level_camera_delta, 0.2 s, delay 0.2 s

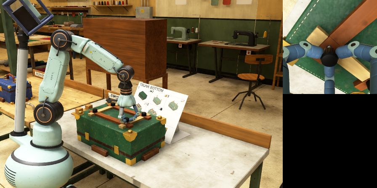R -81 578 1336, -1 100 0, 47 1 88, 22, tips 0 -20 132, 17 9 132, -16 8 132. Base. Camera 774, 0 31 95, 100 1 0

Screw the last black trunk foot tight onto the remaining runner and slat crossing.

R499502499500500500485t500512493i483491488m515490489 B500500500
